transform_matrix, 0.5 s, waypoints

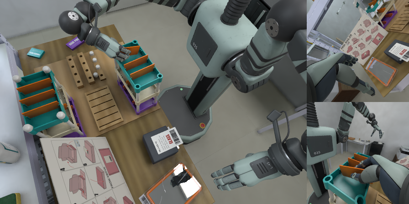R 444 -55 1069, -69 -7 -72, -23 97 12, 0, tips 13 33 105, 17 45 105, 3 45 105, -10 42 102. L 341 447 1118, 0 0 -100, -100 0 0, 81, tips 13 10 103, 18 -89 104, 3 -89 105, -11 -90 102. Base. Camera 575 385 1576, -24 -37 -90, -91 41 8
right matrix: -0.687 -0.226 -0.691 0.444 -0.243 0.967 -0.075 -0.055 0.685 0.116 -0.719 1.069; gripper: 0.000; thumb: 0.013 0.033 0.105; index: 0.017 0.045 0.105; middle: 0.003 0.045 0.105; ring: -0.010 0.042 0.102
left matrix: 0.000 -1.000 -0.002 0.341 -1.000 0.000 -0.002 0.447 0.002 0.002 -1.000 1.118; gripper: 0.081; thumb: 0.013 0.010 0.103; index: 0.018 -0.089 0.104; middle: 0.003 -0.089 0.105; ring: -0.011 -0.090 0.102
base: 0.000 0.000 0.000

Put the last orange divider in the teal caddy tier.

right matrix: -0.694 -0.228 -0.683 0.443 -0.242 0.967 -0.077 -0.056 0.678 0.112 -0.726 1.068; gripper: 0.002; thumb: 0.013 0.032 0.105; index: 0.017 0.046 0.105; middle: 0.003 0.046 0.105; ring: -0.010 0.043 0.102
left matrix: 0.000 -1.000 -0.003 0.341 -1.000 0.000 0.002 0.447 -0.002 0.003 -1.000 1.118
